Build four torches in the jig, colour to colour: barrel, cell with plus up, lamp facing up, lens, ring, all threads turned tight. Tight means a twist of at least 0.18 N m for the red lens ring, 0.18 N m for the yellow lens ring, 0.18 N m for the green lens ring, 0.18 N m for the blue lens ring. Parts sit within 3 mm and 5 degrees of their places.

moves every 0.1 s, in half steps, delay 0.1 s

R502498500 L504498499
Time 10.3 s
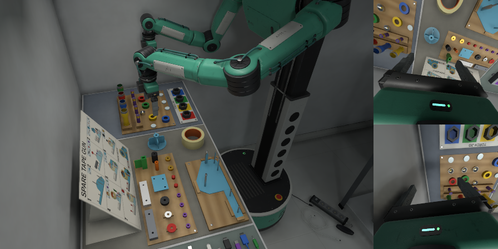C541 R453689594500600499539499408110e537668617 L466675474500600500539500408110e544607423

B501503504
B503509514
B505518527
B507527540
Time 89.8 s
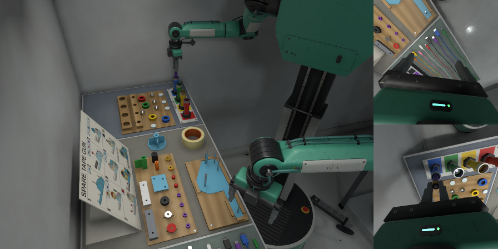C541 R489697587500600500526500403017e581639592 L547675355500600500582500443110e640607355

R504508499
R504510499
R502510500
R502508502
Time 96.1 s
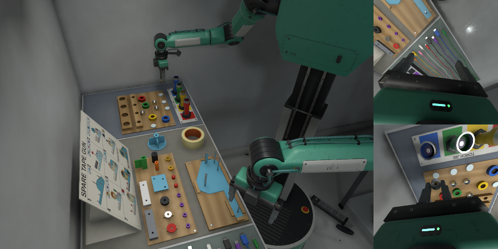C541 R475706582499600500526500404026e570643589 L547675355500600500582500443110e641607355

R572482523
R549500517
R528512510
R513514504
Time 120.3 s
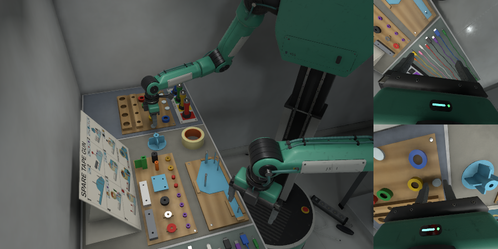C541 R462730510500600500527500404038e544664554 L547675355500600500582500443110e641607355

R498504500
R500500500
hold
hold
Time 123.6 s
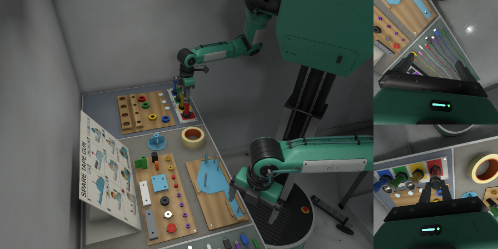C541 R504705532500600500526500404026e584654577 L547675355500600500582500443110e640607355

hold
hold
hold
R502498502498500500500
R502500502
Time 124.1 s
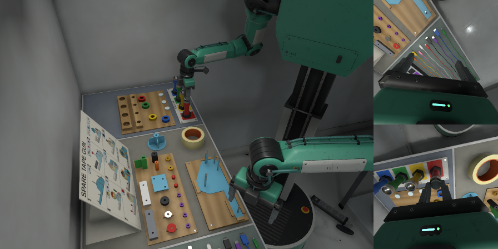C541 R504706532500600500526500404026e584653577 L547675355500600500582500443110e640607355

R504502501
R504506499
R502508500500500500510
R502504500500500500509
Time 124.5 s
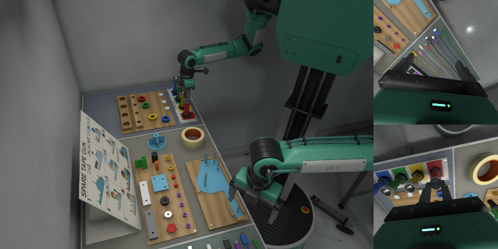C541 R504707532500600500526500404035e585654577 L547675355500600500582500443110e640607355

hold
hold
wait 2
R500472502
R493452507500500502503
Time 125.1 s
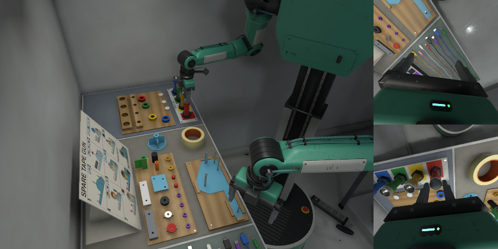C541 R504705532500600500526500404035e584653577 L547675355500600500582500443110e640607355

R467472521
R440508533
R433542537
R435564536
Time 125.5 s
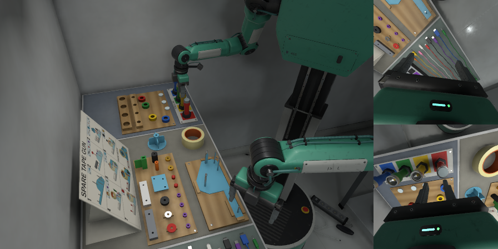C541 R493706538500600500526500404038e576653579 L547675355500600500582500443110e640607355

R440574533
R448576532
R458568527
R467558519
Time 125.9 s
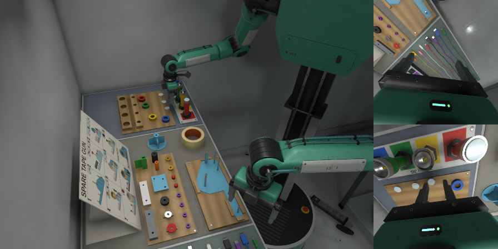C541 R481723545500600500526500404038e567655576 L547675355500600500582500443110e641607355

R480542513
R491528507
R499516504
R500508502
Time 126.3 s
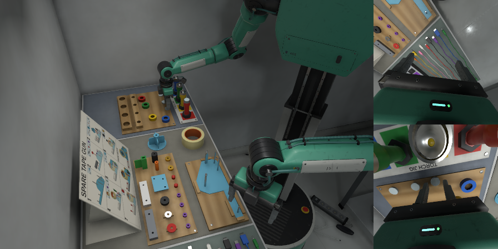C541 R478730547500600500527500404038e564657574 L547675355500600500582500443110e641607355

hold
hold
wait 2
R502508500
R502518500
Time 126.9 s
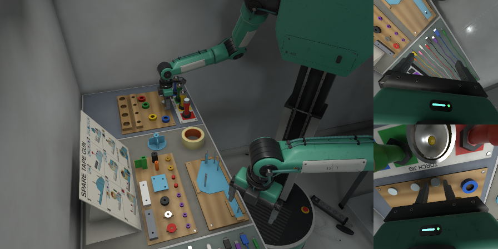C541 R478732547500600500527500404038e564657574 L547675355500600500582500443110e641607355

R502516500
R502510502
hold
hold
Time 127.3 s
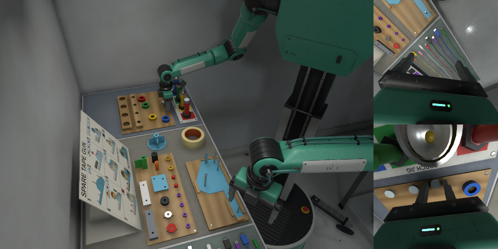C541 R478735547500600500527500404038e564658573 L547675355500600500582500443110e641607355

R502498502500500500484
hold
hold
hold
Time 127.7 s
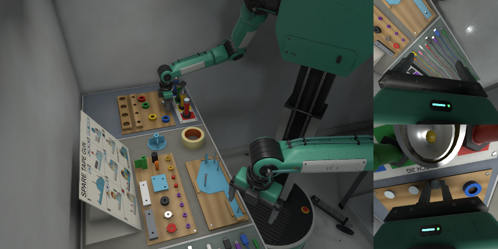C541 R477735547500600500527500404026e563658573 L547675355500600500582500443110e641607355

R502492500
R504468499500500500493
R506440501500500500504
R512414500
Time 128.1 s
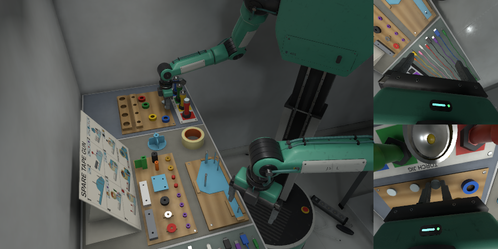C541 R478728547500600500527500404026e564656575 L547675355500600500582500443110e641607355

R520398501
R539398506e530482526
R558414509e546482523
R573444511
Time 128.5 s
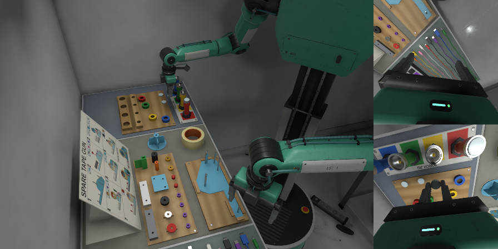C541 R485707548500600500526500404026e572651581 L547675355500600500582500443110e641607355

R577476513
R564498510
R542506508
R521508505
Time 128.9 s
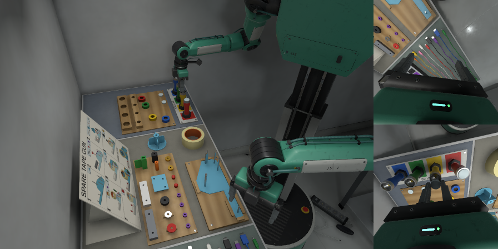C541 R498705550500600500526500404026e584649583 L548675355500600500582500443110e640607355

R509506503
R504502499
hold
hold
R504498501
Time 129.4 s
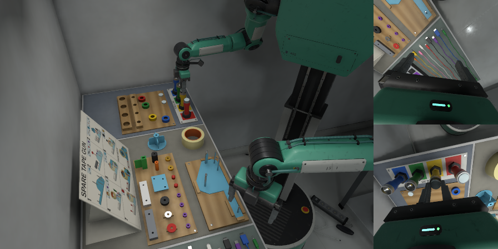C541 R499706550500600500526500404026e585648583 L547675355500600500582500443110e640607355

hold
hold
R502502502
R502506502
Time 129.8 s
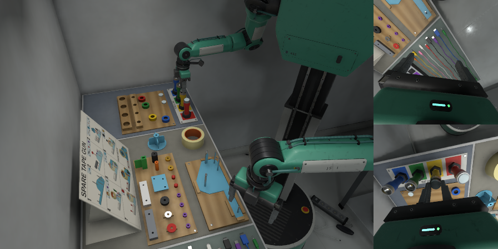C541 R499706551500600500526500404026e585648583 L547675355500600500582500443110e640607355

R502508500500500500510
R502506500500500500509
hold
hold
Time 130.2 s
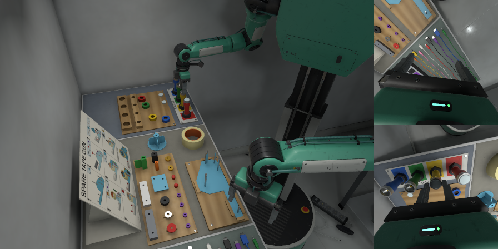C541 R499708551500600500526500404035e585649582 L547675355500600500582500443110e640607355

hold
hold
R500472502
R491454505500500500503
R462476516
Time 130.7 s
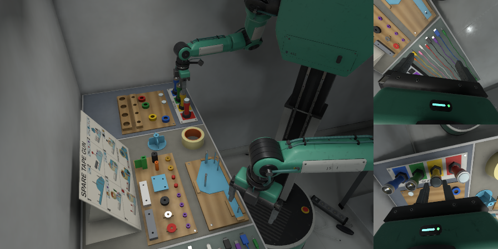C541 R498703551500600500526500404037e584648584 L547675355500600500582500443110e640607355

R434510528
R424540532
R428558533500500502500
R436568530
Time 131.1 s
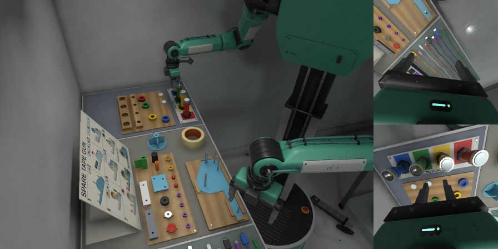C541 R482711558501600500526500404038e571649583 L547675355500600500582500443110e640607355

R445572525
R462566518
R477560512
R489546508
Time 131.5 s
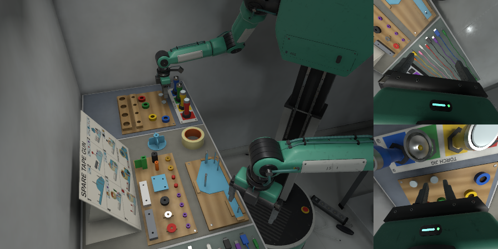C541 R473726562500600500527500404038e562652579 L547675355500600500582500443110e641607355

R498530502
R502516502
R502508502
hold
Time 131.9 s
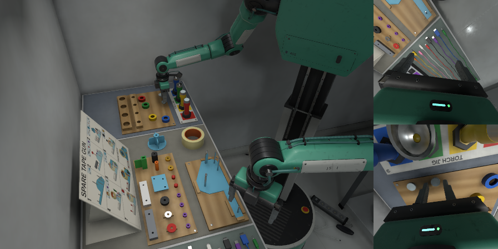C541 R472731562500600500527500404038e561653578 L547675355500600500582500443110e641607355

hold
hold
R502508500
R500516502
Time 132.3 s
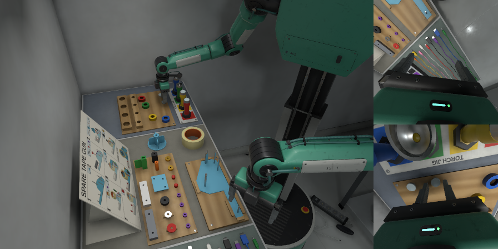C541 R472732562500600500527500404038e560654577 L547675355500600500582500443110e641607355

R500516502
R502510500
R502504500
hold
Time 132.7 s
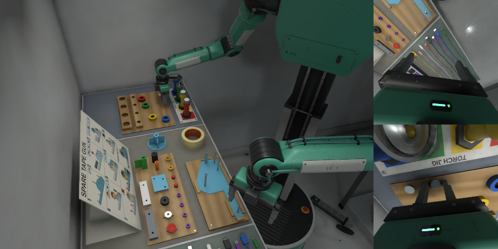C541 R472735562500600500527500404038e560654576 L547675355500600500582500443110e641607355

hold
R504498501500502500484
hold
hold
R502498500
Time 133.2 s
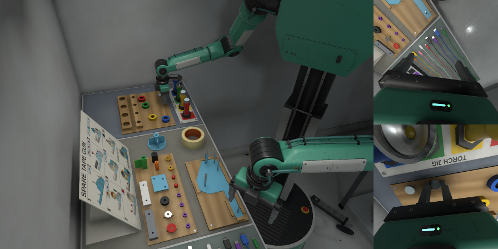C541 R472735562500600500526500403026e560654576 L547675355500600500582500443110e641607355

R502492500
R502468500500500500493
R504440499500500500504
R512414502
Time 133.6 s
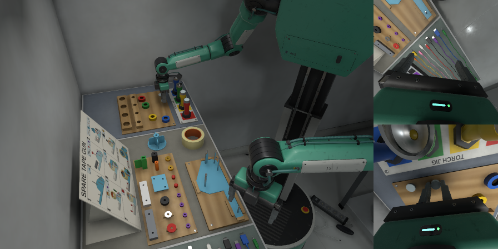C541 R472728562500600500526500403026e561653578 L547675355500600500582500443110e641607355

R523398507
R547404513498498500500
R568420520
R578444522
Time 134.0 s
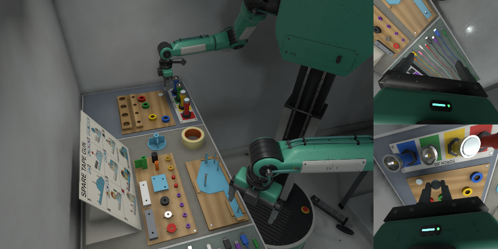C541 R481708565499600500526500404026e571646586 L547675355500600500582500443110e641607355

R578466522
R559490517e553492504
R536506513
R517512507
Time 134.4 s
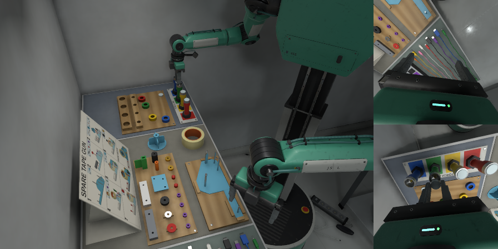C541 R494705568499600500526500404026e583644588 L548675355500600500582500443110e640607355

R507508503
hold
hold
hold
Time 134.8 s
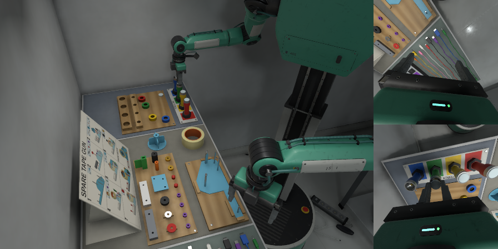C541 R494706569500600500526500404026e584644588 L547675355500600500582500443110e640607355

hold
R504500501
R504502501
R504506501
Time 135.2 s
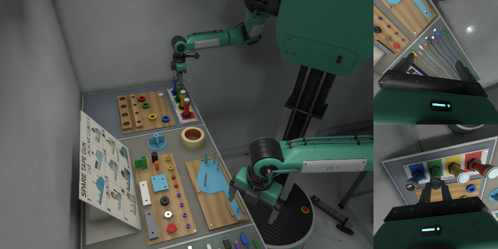C541 R494706569500600500526500404026e584644588 L547675355500600500582500443110e640607355

R502508500500500500510
R502506500500500500509
hold
hold
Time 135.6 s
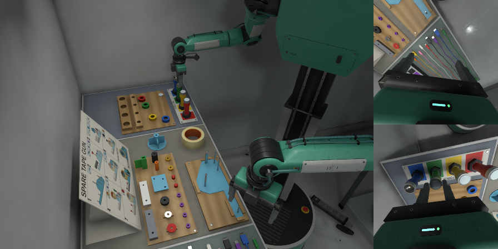C541 R494708569500600500526500404035e584644587 L547675355500600500582500443110e640607355

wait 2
R498472502
R491454505500500500503
R462476516
R433510526
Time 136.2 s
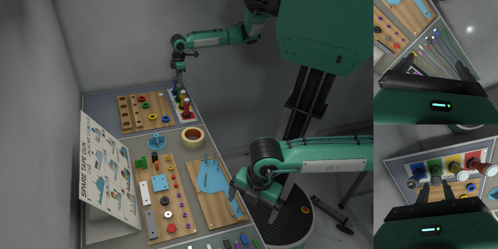C541 R492702570500600500526500404038e580643589 L548675355500600500582500443110e640607355

R424538530
R426558530
R434568528
R443570525
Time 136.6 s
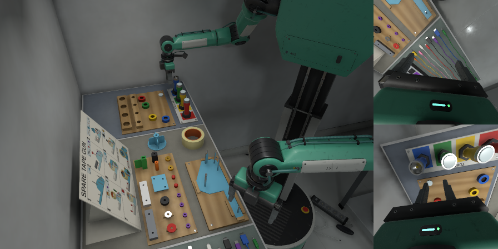C541 R475713576501600499527499404038e564646587 L547675355500600500582500443110e640607355

R460568518
R477560512
R489546508
R498530502
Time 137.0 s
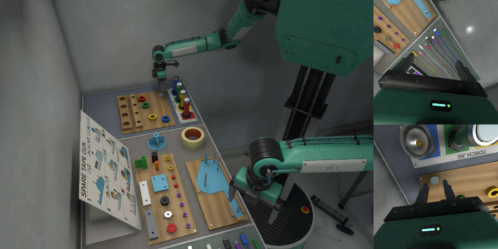C541 R467727580501600499527499404038e556649582 L547675355500600500582500443110e641607355

R502516502500502502500
R502508502
hold
hold
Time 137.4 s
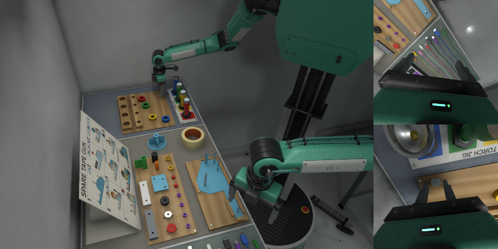C541 R467731580500600500526499403038e555649581 L547675355500600500582500443110e641607355

hold
R502508500
R504518501
R504516501
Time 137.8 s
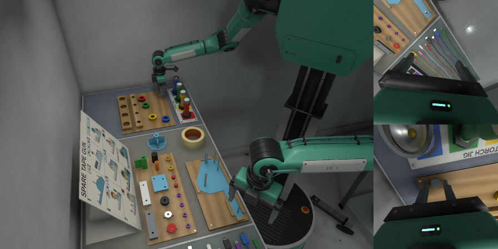C541 R467733580500600500526500403038e555650580 L547675355500600500582500443110e641607355

R502508500
R502504500
hold
hold
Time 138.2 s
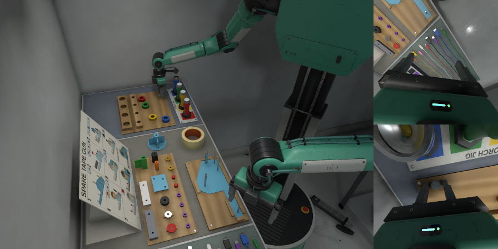C541 R467735580500600500526500403038e555651580 L547675355500600500582500443110e641607355

R502498502500500500484
hold
hold
hold
R502492500
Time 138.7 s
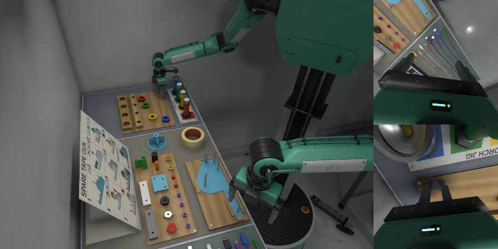C541 R467735580500600500526500403026e554650580 L547675355500600500582500443110e641607355

R504474499500500502493
R506450499500500500504
R512426502
R519410505
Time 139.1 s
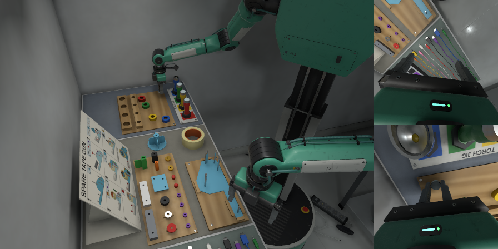C541 R468725580500600500526500403026e557648583 L547675355500600500582500443110e641607355

R532408509
R545412513
R562428519500498500500
R572446521
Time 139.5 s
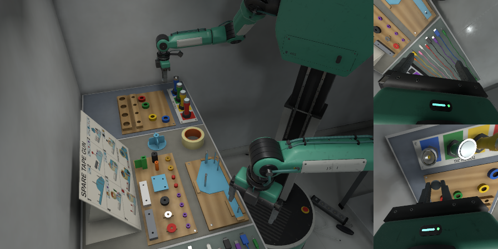C541 R477707583500600500526500404026e568641591 L547675355500600500582500443110e641607355

R570470522e564488510
R558492520
R536510513
R517518505
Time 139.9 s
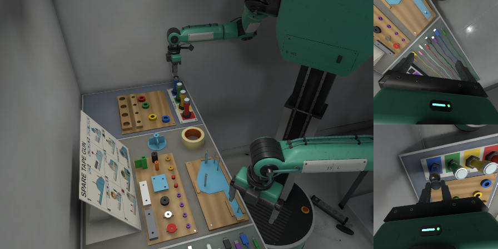C541 R489704587500600500527500404026e580639592 L548675355500600500582500443110e640607355

R506516501
hold
R502500502
R504498501
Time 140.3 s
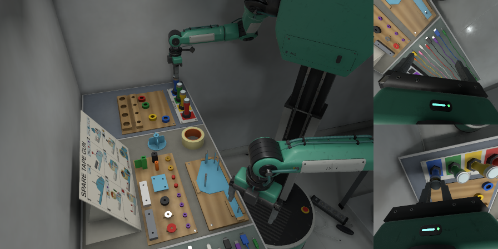C541 R489706587500600500526500404026e580640591 L547675355500600500582500443110e640607355

hold
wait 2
R504500501
R504502501
R504504501
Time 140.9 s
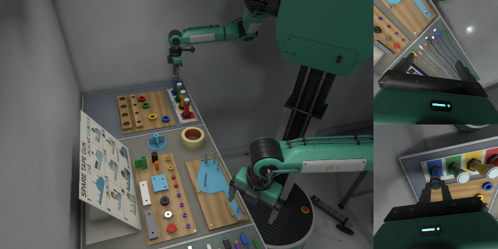C541 R490706587500600500526500404026e581640591 L547675355500600500582500443110e640607355

R504508501500500500510
R504506501500500500509
hold
hold
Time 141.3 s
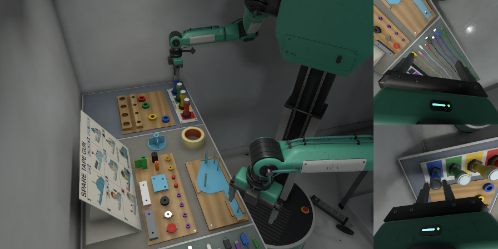C541 R490708587500600500526500404035e581641591 L547675355500600500582500443110e640607355

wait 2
R498474498500494500500
R489454496500490500517
R463454483500488500500
R435470472500486500500
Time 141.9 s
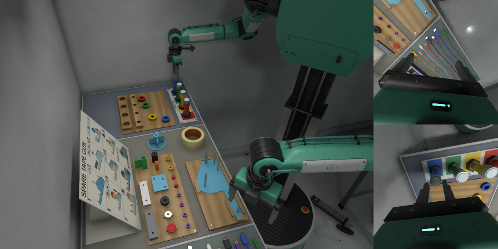C541 R487702586500600500531500405051e577638593 L548675355500600500582500443110e640607355

R420496466500486500500
R414520465500488500500
R416532466500488502500
R420538468500488502500
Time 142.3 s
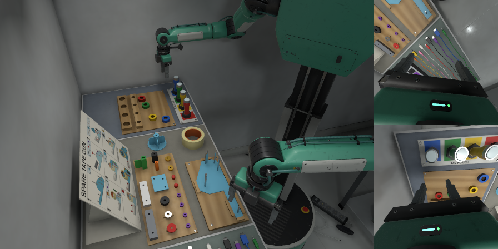C541 R469703579500600500541500409052e557640591 L547675355500600500582500443110e640607355

R422542469500488502500
R425546471500488502500
R429552470500486502500
R435556473500486502500
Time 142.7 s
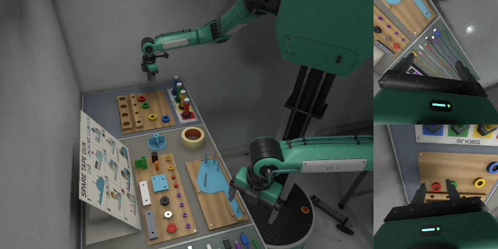C541 R451714572500600500550500413052e539642583 L547675355500600500582500443110e641607355

R451552481500488502500
R468546489500490502500
R485536496500494502500
R496524499
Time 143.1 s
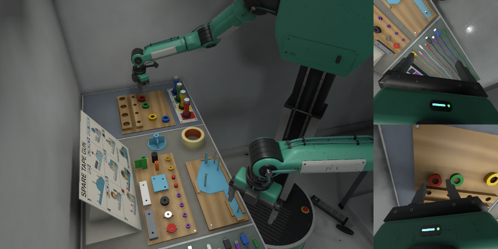C541 R441726568500600500557500418052e529644575 L547675355500600500582500443110e641607355

R502514500
R502506500
hold
hold
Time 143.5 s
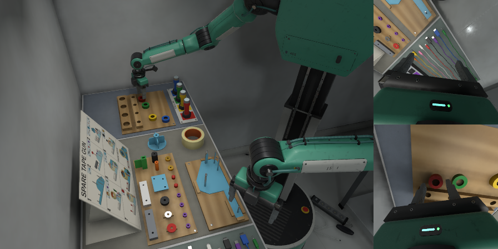C541 R441730568500600500557500418052e528644574 L547675355500600500582500443110e641607355

hold
R502514502
R502528502
R502526500
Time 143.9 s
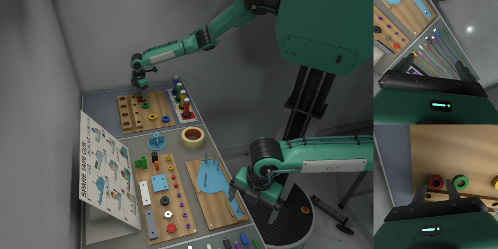C541 R441733568500600500557500418052e527645572 L547675355500600500582500443110e641607355

R502516500
hold
hold
R502498502500500500485
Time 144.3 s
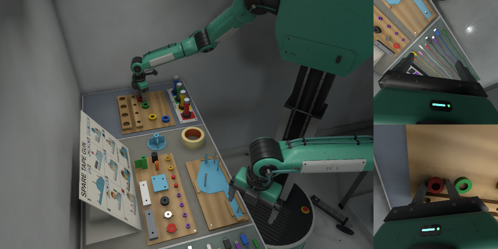C541 R440735567500600500557500418052e527646571 L547675355500600500582500443110e641607355

hold
hold
hold
R504492499500496500500
R508472497500486500493
